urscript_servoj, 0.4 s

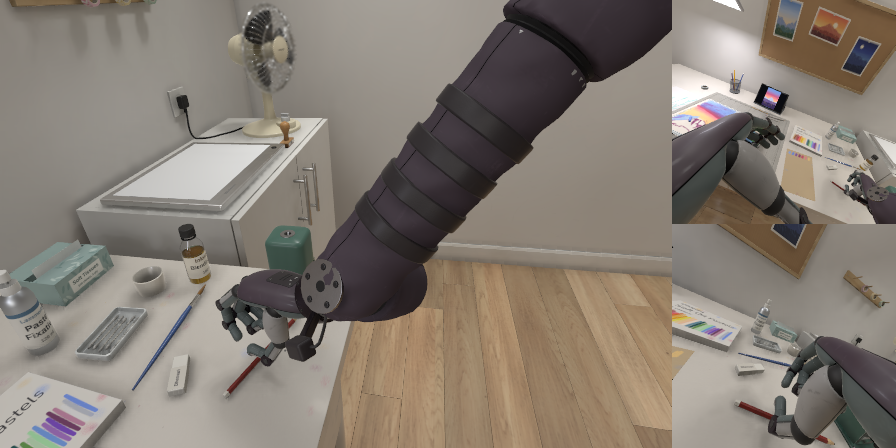R joints -12 50 -12 95 37 -33 -22, 758 -216 784, 45 3 -89, 84 -35 41, 3, tips 16 28 122, 16 57 123, 7 35 80, -9 32 70, -22 32 63. L joints 43 -15 50 129 55 8 -1, 521 118 1060, 37 -71 -60, -87 -49 4, 114, tips 15 24 137, 21 -109 141, 4 -109 141, -13 -110 136, -28 -111 118. Torso joints 444. Camera 523 123 1194, 22 -84 -50, -97 -22 -6
servoj([-0.2058, 0.8684, -0.2163, 1.6583, 0.6389, -0.5685, -0.3899]) # right
rq_move(248) # right
set_thumb([0.016, 0.028, 0.122]) # right
set_index([0.016, 0.057, 0.123]) # right
set_middle([0.007, 0.035, 0.080]) # right
set_ring([-0.009, 0.032, 0.070]) # right
set_little([-0.022, 0.032, 0.063]) # right
servoj([0.7582, -0.2597, 0.8767, 2.2523, 0.9570, 0.1358, -0.0149]) # left
rq_move(0) # left
set_thumb([0.015, 0.024, 0.137]) # left
set_index([0.021, -0.109, 0.141]) # left
set_middle([0.004, -0.109, 0.141]) # left
set_ring([-0.013, -0.110, 0.136]) # left
set_little([-0.028, -0.111, 0.118]) # left
set_torso([0.444])

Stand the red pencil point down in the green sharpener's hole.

servoj([-0.4091, 1.0565, -0.6725, 1.3948, 1.0330, 0.0696, -0.5028]) # right
set_thumb([0.016, 0.027, 0.122]) # right
set_index([0.017, 0.056, 0.122]) # right
set_ring([-0.009, 0.032, 0.071]) # right
